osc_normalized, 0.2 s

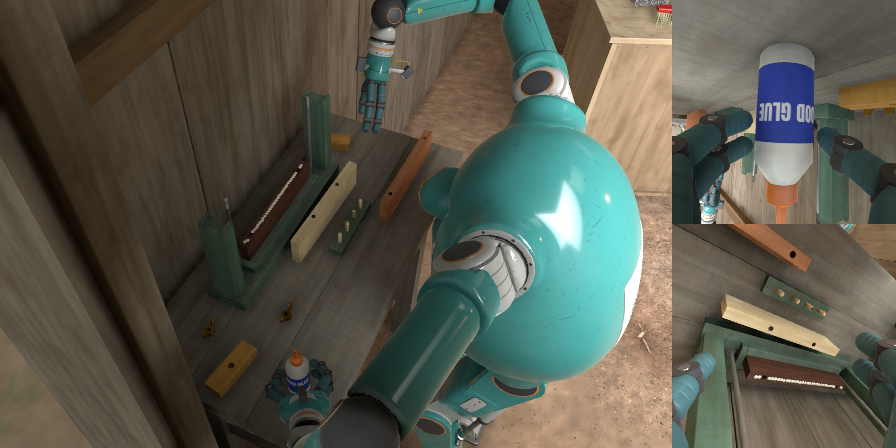R 407 -228 249, 1 40 -92, -51 79 34, 110, tips 0 -64 146, 12 63 147, -12 63 147. L 303 337 69, 51 -72 -47, 82 57 1, 50, tips 0 35 146, 12 -32 146, -12 -33 147. Base. Camera -11 824 1162, 28 -60 -75, -91 -42 0

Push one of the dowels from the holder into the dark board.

[0.000, 0.000, 0.000, 0.000, 0.000, 0.000, -0.74, 0.000, 0.000, 0.000, 0.000, 0.000, 0.000, 0.000, 0.000, 0.000, -0.030, 0.036, 0.041, 0.000, 0.000, 0.000, 0.05, 0.000, 0.000, 0.000, 0.000, -0.007, 0.000, 0.000, 0.000, 0.000, 0.000, 0.000, 0.000]
